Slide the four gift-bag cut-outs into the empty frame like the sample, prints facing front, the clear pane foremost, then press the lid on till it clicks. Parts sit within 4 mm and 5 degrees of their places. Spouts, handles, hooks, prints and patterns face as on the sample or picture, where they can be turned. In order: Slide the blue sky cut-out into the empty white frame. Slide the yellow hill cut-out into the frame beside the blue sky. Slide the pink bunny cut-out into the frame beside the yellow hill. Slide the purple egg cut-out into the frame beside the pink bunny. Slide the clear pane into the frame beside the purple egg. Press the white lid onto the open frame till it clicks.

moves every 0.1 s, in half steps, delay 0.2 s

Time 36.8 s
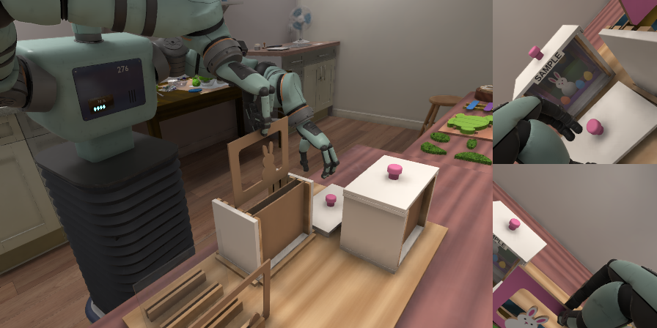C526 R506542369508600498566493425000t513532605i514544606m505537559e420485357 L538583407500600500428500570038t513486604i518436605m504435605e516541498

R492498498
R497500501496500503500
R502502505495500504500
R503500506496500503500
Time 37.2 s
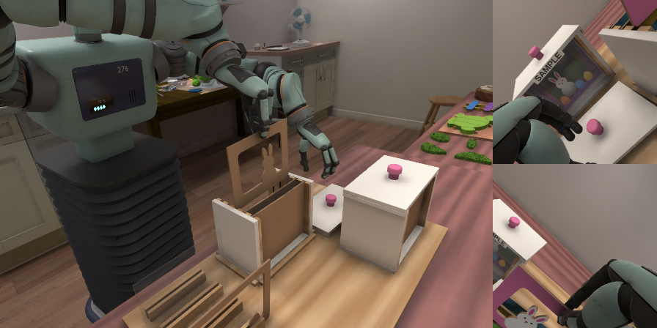C526 R506543368507600497566493425000t513532605i514544606m505537559e419486356 L538583407500600500428500570038t513486604i518436605m504435605e516541498

R503500504
hold
hold
hold
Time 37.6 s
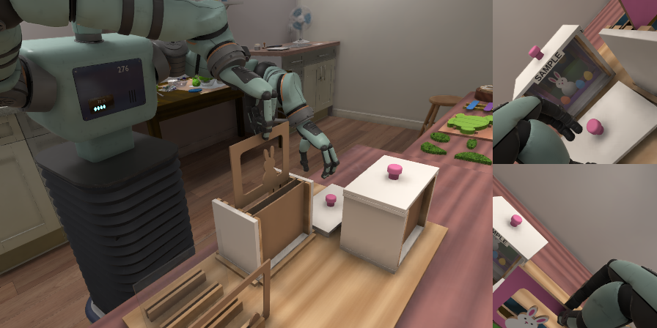C526 R507544369506600495566492425000t513532605i514544606m505537559e421486358 L539583407500600500428500570038t513486604i518436605m504435605e516541498

R495514502
R496534503
R497552501
R497562501
R497568501
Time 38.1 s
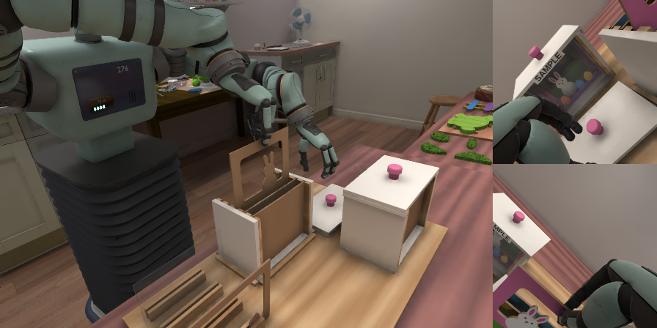C526 R507548370506600495566492425000t513532605i514544606m505537559e422488358 L538583407500600500428500570038t513486604i518436605m504435605e516541498

R497568501
R496560500
R496550503i500498499
R497534501t500501500i500499500
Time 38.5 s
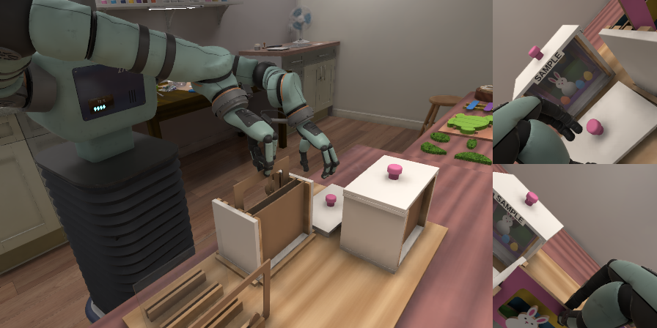C526 R507563369505600495566493425000t513532605i514544606m505537559e425495357 L538583407500600500428500570038t513486604i518436605m504435605e516541498

R496520500t500499500i500501500
R497508501t500498500i500501500
Rt500498500i500501500
Rt500497500i499504500
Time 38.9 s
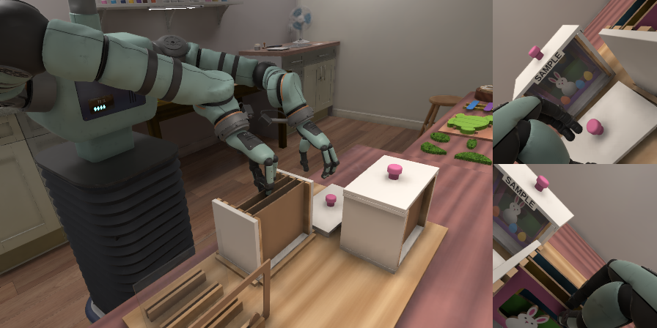C526 R507572370506600495566492425000t513532605i514546606m505537559e427500357 L538583407500600500428500570038t513486604i518436605m504435605e516541498

Rt500494500i498511500m500500501
R497496501i498513500m500500502
R497484501t500498500i499507499m500500503
R496466498i500503499m500500502
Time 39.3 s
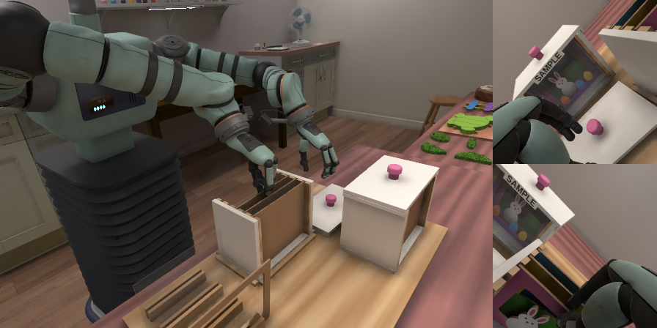C526 R507572370506600495566492425001t512528605i513546606m505537559e427501357 L538583407500600500428500570038t513486604i518436605m504435605e516541498

R493448487
R488436471m500500501
R481450442502500501500i500499500
R473478415
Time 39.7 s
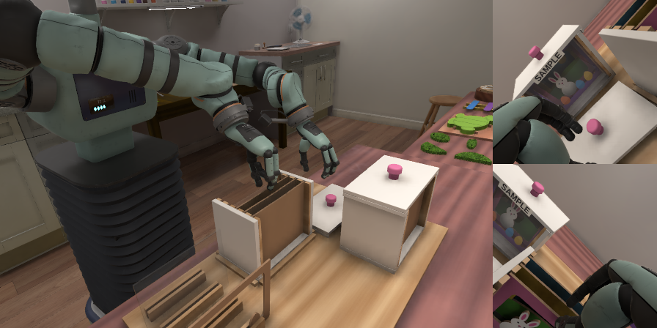C526 R506566369506600495566492425007t512526605i513553605m505537562e425497356 L539583407500600500428500570038t513486604i518436605m504435605e516541498

R471492402501500503500
R470496400503500504500
R471496402
R471498402501500503500
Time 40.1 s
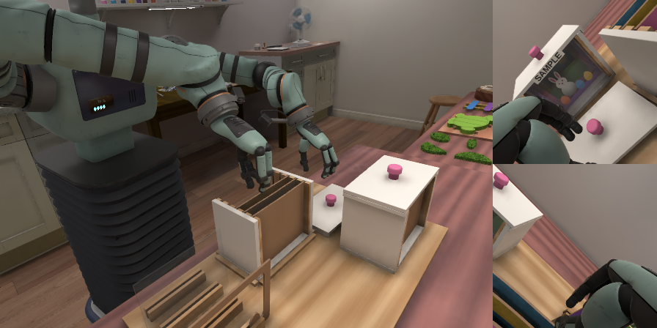C526 R503560355505600496566494425006t512526605i513552605m505537562e416494349 L538583407500600500428500570038t513486604i518436605m504435605e516541498

R469496401501500503500
R470498404501500503500
R476514419502500501500
R482534438
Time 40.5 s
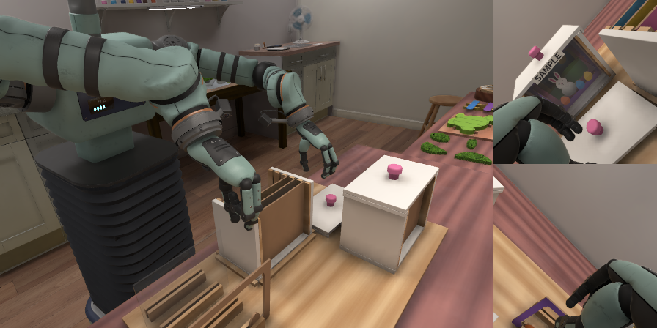C526 R496560329502600498566497425006t512526605i513552605m505537562e407497342 L538583407500600500428500570038t513486604i518436605m504435605e516541498

R488538464
R494530490
R499516502
R498504504
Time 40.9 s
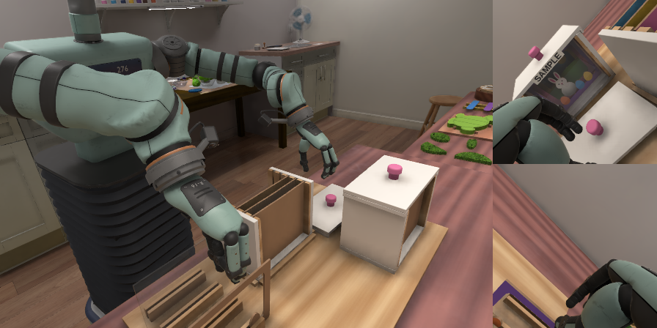C526 R493566315501600499566498425006t512526605i513552605m505537562e404503339 L538583407500600500428500570038t513486604i518436605m504435605e516541498

hold
hold
hold
hold
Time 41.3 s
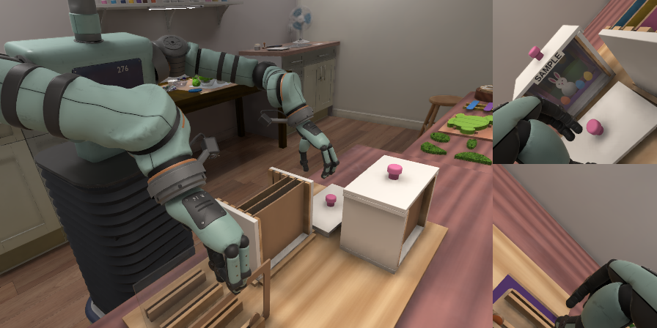C526 R493569315501600499566498425006t512526605i513552605m505537562e404504339 L538583407500600500428500570038t513486604i518436605m504435605e516541498

hold
R500496504
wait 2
R497512501
R496524503501498503500t500504499i500498500
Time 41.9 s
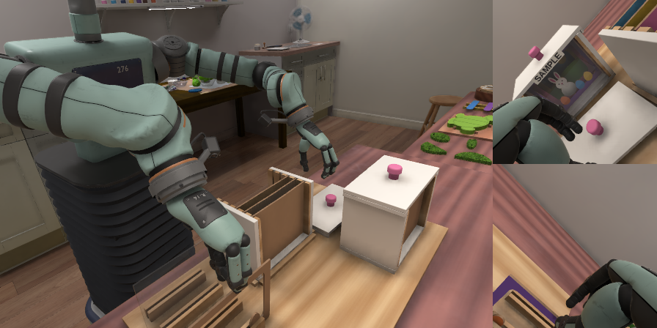C526 R493568315501600499566498425006t512526605i513552605m505537562e404504339 L538583407500600500428500570038t513486604i518436605m504435605e516541498

R498524504t500506500i500496501
R499518502500500500500i500496500
R497508501t500504500i500495500
R496500503t500505500i501493500
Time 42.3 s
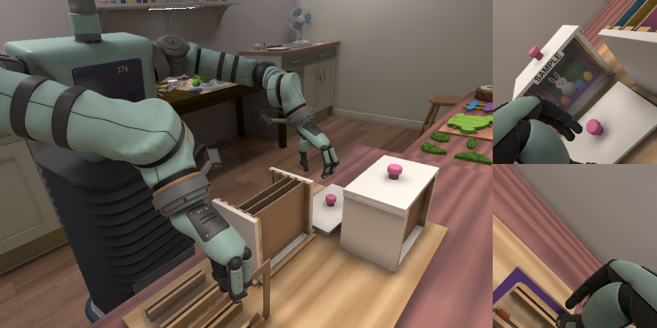C526 R493574315500600499567499426001t512530605i513550606m505537562e405506339 L538583407500600500428500570038t513486604i518436605m504435605e516541498

Rt500505500
Rt500502499i500497499
Rt501503498i501497498m500500498
Rm500500497
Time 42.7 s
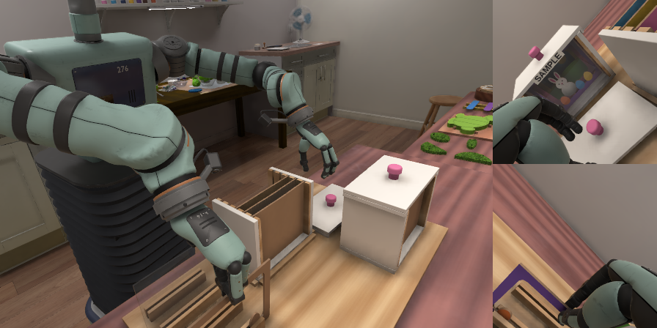C526 R493574315500600499567499426000t512533605i514546606m505537562e405507339 L538583407500600500428500570038t513486604i518436605m504435605e516541498

hold
Rt500503499m500500498
hold
R499492502
R499486502
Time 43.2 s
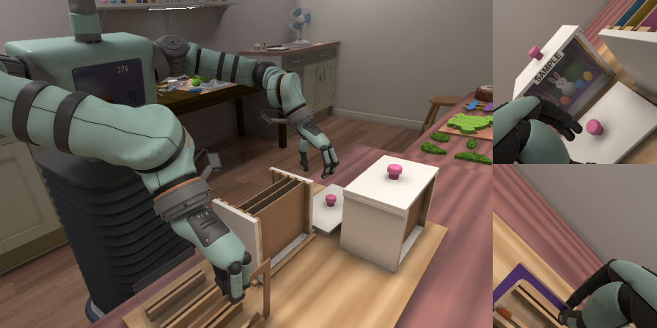C526 R493575315500600499567499426000t513533604i514546605m505537559e405507339 L538583407500600500428500570038t513486604i518436605m504435605e516541498

R497472501
R497456501
R496438503
R496422503499500497500
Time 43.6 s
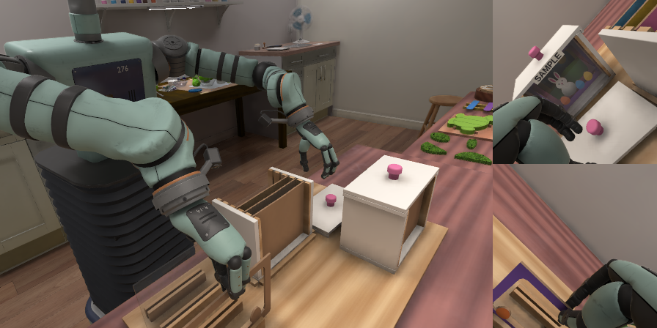C526 R493572315500600499567499426000t513533604i514546605m505537559e405506339 L538583407500600500428500570038t513486604i518436605m504435605e516541498

R498412504
R499408506499500497500
R498410512
R498418524499500497500
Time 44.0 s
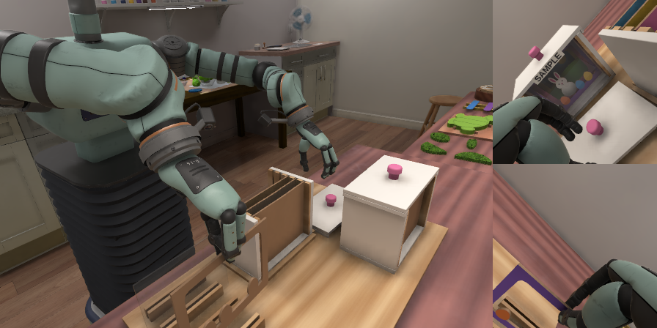C526 R493556315502600499567498426000t513533604i514546605m505537559e402498340 L538583407500600500428500570038t513486604i518436605m504435605e516541498

R500434541
R502452556499500497500
R503468570497500496500
R505480583499500497500
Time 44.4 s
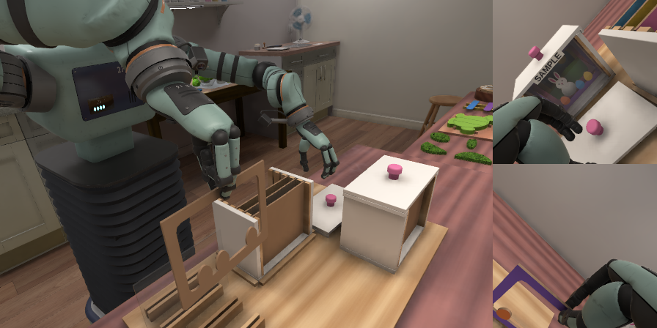C526 R493539321504600498567496426000t513533604i514546605m505537559e400489342 L538583407500600500428500570038t513486604i518436605m504435605e516541498

R505490591499500497500
R505496599
R509500601501500498500
R511504597
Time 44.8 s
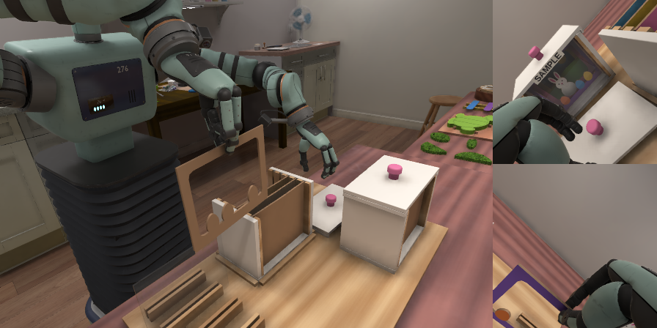C526 R494534338507600497567493426000t513533604i514546605m505537559e401484345 L538583407500600500428500570038t513486604i518436605m504435605e516541498

R516506591
R521510582e549506527
R522512564
R522512548
